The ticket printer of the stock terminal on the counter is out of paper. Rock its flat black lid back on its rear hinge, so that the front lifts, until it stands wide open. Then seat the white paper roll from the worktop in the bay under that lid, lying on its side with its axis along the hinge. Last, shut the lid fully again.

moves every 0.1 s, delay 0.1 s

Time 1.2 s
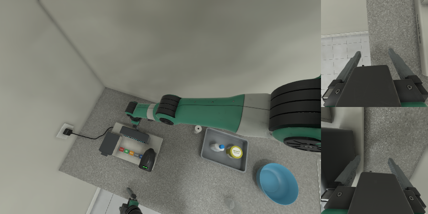C568 R467707303500600500531500595080e508603288 L452707200455588515531500595080e534631173

hold
R499500501
R497501503501501501500
R494502508504503504500
R490503514506505506500
R485502520509507510500e513515496
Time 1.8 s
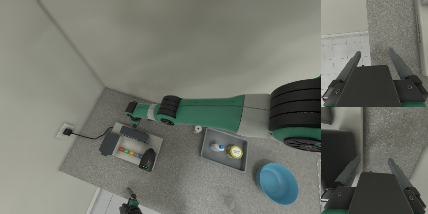C568 R466708305496600504534498594080e510605288 L452707200455588515531500595080e534631173

R480500526511509513500e519520494
R479497529512511516500e525525492
R477491532513512519500
R478484533514513521500
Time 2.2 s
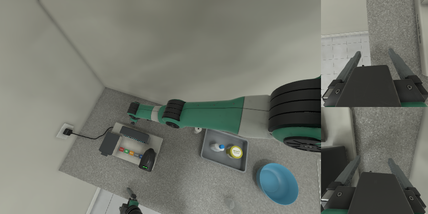C568 R459707313483597516545493589080e517612286 L452707200455588515531500595080e534631173

R480476533514514524500
R483469531514514526500
R488461529513514527500
R492455525512513527500
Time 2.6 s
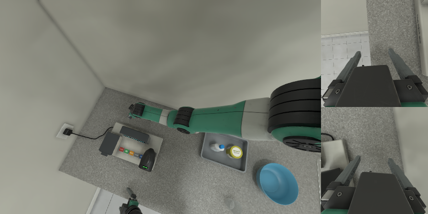C568 R452699324461585535560495579080e530621281 L452707200455588515531500595080e534631173

R496451521511511526500
R500450516510509525500
R503451513508508523500
R505455509507507520500
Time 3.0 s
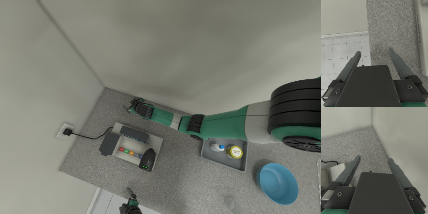C568 R451682331443565551570506571080e542627277 L452707200455588515531500595080e534631173

R506461506505505516500
R505470504504503512500
R504481502503502508500
R502490501
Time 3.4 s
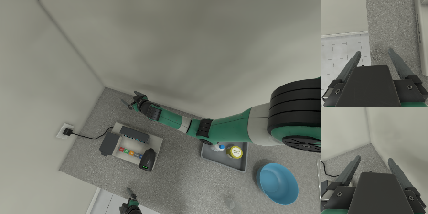C568 R453669334435550558572516567080e549629274 L452707200455588515531500595080e534631173

hold
hold
hold
hold
B501504500
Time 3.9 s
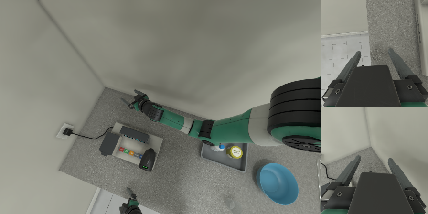C568 R453668334435548559573517567080e549629274 L452707200455588515531500595080e534631173

B503511500
B506521500
B509530500
B511538500
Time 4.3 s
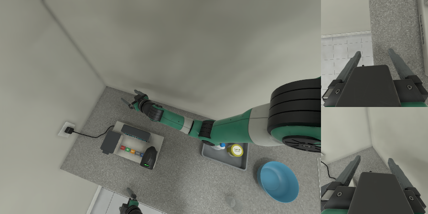C569 R449667329436549560574516566080e544628267 L445706195455588516533500594080e527629166

B513545500
B514552500
B516557500
B517561500
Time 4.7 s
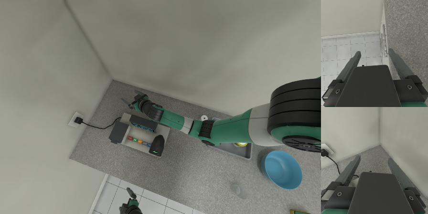C568 R454667326435549559573517566080e550628266 L452706193455588515532500595080e534630165

B518564500
B519566500
B519567500
B519567500
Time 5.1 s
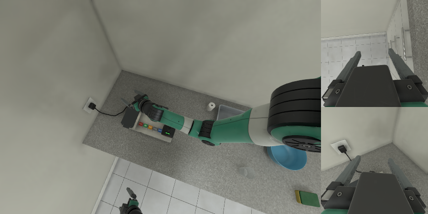C568 R451666326435549559573517566080e545628263 L449705193455588515532500595080e529629162

B519565500
B518562500
R500500501 B516557500
B514552500
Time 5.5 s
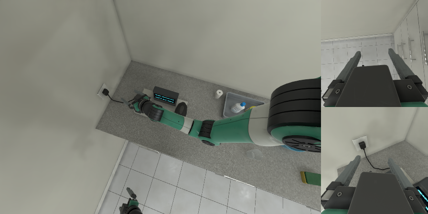C569 R453673327436549560574517565080e546634263 L449712193455588516533500594080e529636162

B513546500
B511539500
B509531500
B507522500
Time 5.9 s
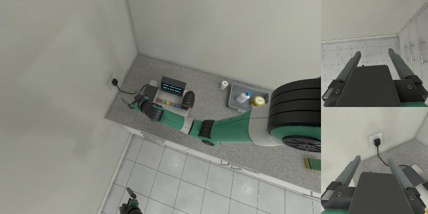C569 R451665328436549559574517566080e546626267 L448703194455588516533500594080e530627166

B504514500
hold
hold
hold
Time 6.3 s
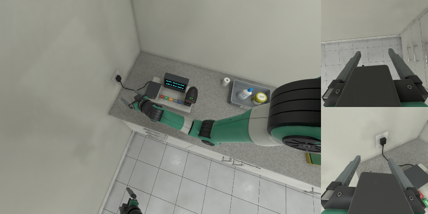C568 R457668338436549560574517565080e552629277 L453707205455588516534500594080e535631176

hold
hold
R501501500500500500460
R505507499499501498460
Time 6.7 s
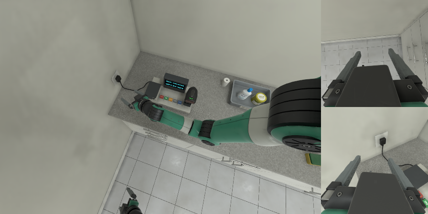C568 R457668338436548560574517565080e552629276 L453707205455588516534500594080e534630176

R510516498498503496460
R518528496497505492460
R525537494496507490460
R531545493495508488460
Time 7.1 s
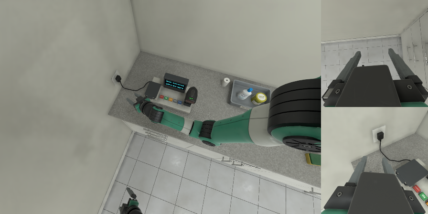C568 R464678337445557562579512560022e552629276 L453707205455588516534500594080e534630176

R533548493494509487470
R533547493494509487500
R530542493495508488500
R524533494496507490500
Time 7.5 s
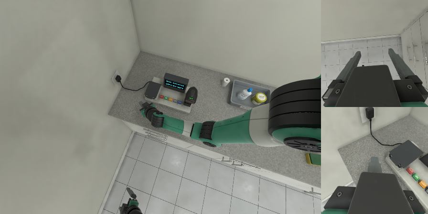C568 R475694334461568562586503551000e552629275 L453707205455588516534500594080e534630176

R517523495497505493500
R509513497498503496500
hold
hold
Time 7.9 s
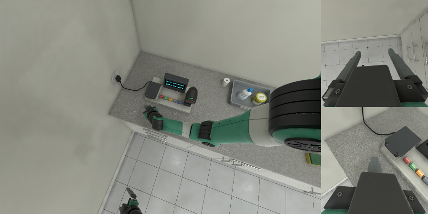C568 R478698333466571562588500548000e551629276 L453707205455588516534500594080e534630176

hold
R502509507
R504518515
R507525524
R509525529
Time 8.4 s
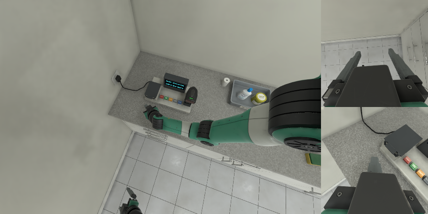C568 R479702337466571562588500548000e548628278 L453707205455588516534500594080e534630176

R510519529
R510511525
R507501518
R504493511
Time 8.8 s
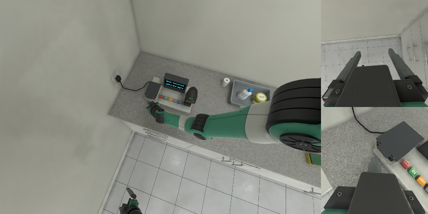C568 R482708346466571562588500548000e544626283 L453707205455588516534500594080e534630176

R502487505
R501483502
R501478502
R501474504501500500500
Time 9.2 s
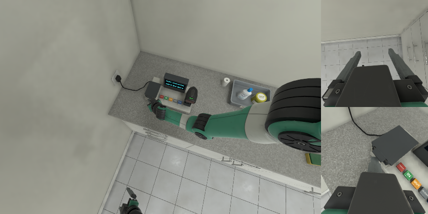C568 R483703348466571562588500548000e548628281 L453707205455588516534500594080e534630176

R503468508
R505462514501500501500
R508457526502500501500
R512457537
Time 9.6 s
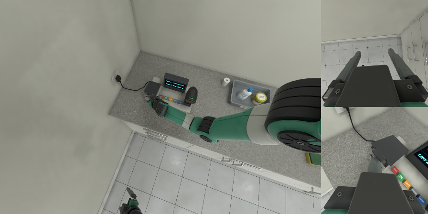C568 R484692351466570562588500548000e553629279 L453707205455588516534500594080e534630176

R515464546502501501500
R518472551502501501500
R518481553502500501500
R518487552502500501500
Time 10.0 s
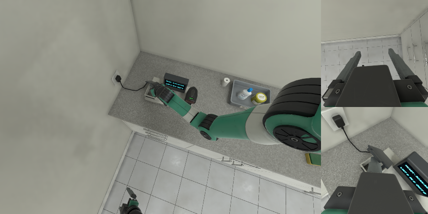C568 R490680367465569564588500547000e553628285 L453707205455588516534500594080e534630176

R514493542502500501500
R511497531
R506499517
hold
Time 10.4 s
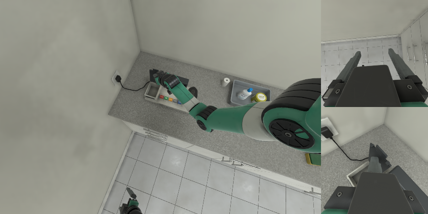C568 R495678381464567565588501548000e551626291 L453707205455588516534500594080e534630176

hold
R500500500
hold
R499500498
R497498490
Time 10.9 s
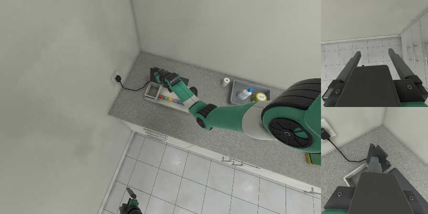C568 R495678382465567565588500547000e551626292 L453707205455588516534500594080e534630176

R495496480501501500500
R502493474501504501500
R514491475501508502540
R534490482502513502540
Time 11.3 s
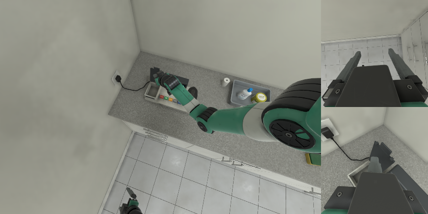C568 R496676374467566567590501544000e554628285 L453707205455588516534500594080e534630176

R552490489503516501540
R566490493504518500540
R573490496504519500540
R575490496505520499533
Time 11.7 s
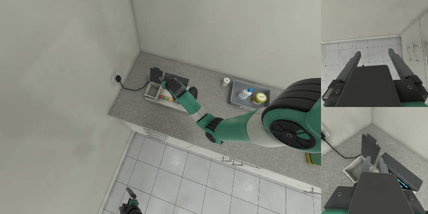C568 R513672371478564574596500528036e563630274 L453707205455588516534500594080e534630176

R577490495505521499500
R577490494505522499500
R577491493505522499500
R577493491505523498500
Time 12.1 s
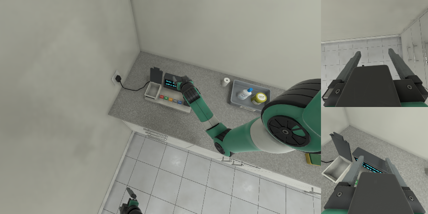C568 R542669368500559581600499500062e569630263 L453707205455588516534500594080e534630176

R578495490504525498500
R578500488503526499500
R577506486503527499500
R572518482502527499500
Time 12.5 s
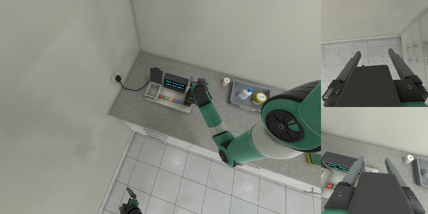C568 R569668364525556579596499471062e570629256 L453707205455588516534500594080e534630176

R567530480501527499500
R558542477499525500500
R549551474498522502500
R539556469497520503500
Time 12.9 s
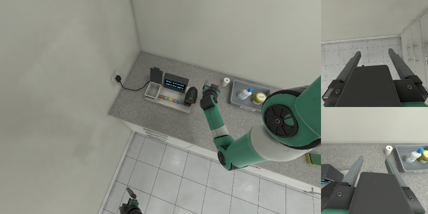C568 R590681356546556569583499444062e567629255 L453707205455588516534500594080e534630176

R533558464496518504500
R527556461495516504500
R522552461495514504500
R516541467496512504500
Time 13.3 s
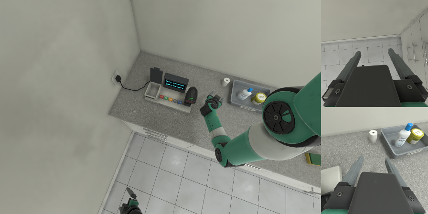C568 R599698345555560558572500431062e566629257 L453707205455588516534500594080e534630176

R511530475497509503500
R506517486498505502500
hold
hold
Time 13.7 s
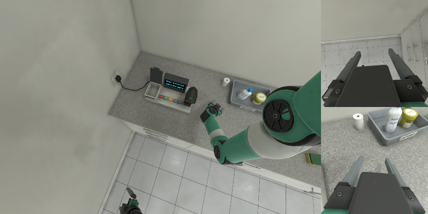C568 R603708337559564550565500424062e565630259 L453707205455588516534500594080e534630176

hold
hold
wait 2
R501500501
hold
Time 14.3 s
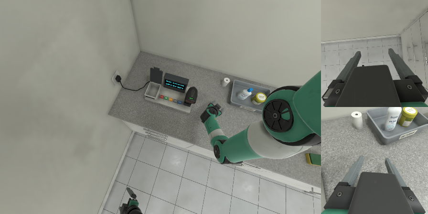C568 R603708337558564550565500424062e565630259 L453707205455588516534500594080e534630176

hold
hold
B500499500
B500491500
B500478500
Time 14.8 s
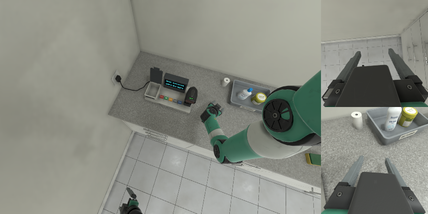C568 R603708337558564550565500424062e566630260 L453707205455588516534500594080e535630177

B500464500
R500499502 B500452500
B500444500
B500441500
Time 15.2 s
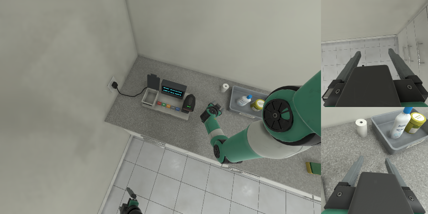C569 R603708339558564551566500425062e567630261 L456707204455588515532500595080e538631177

B500443500
B500450500
B500460500
B500474500
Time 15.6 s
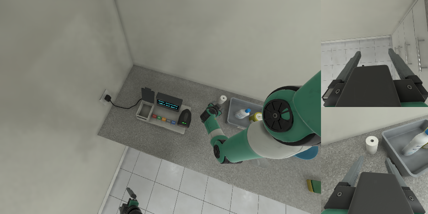C568 R604705341557564552567500426062e569627262 L458704205455588515531500595080e540628178

B500489500
hold
hold
hold
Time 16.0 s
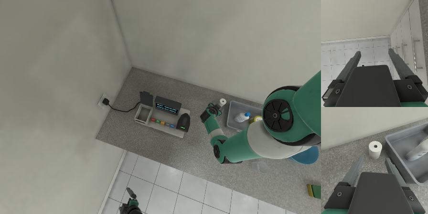C569 R602706331558564550565500424062e565628253 L453704198455588516533500594080e535628170

hold
hold
R505505504500500500495
R510511509
R516517514
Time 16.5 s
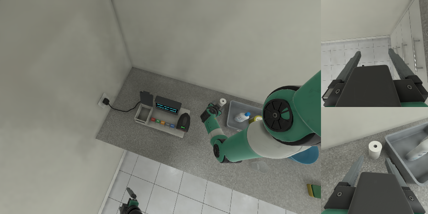C569 R604708334558564550566500424057e565628256 L453705198455588516533500594080e535628170

R519520516
R518519515
R515517513
R512514511
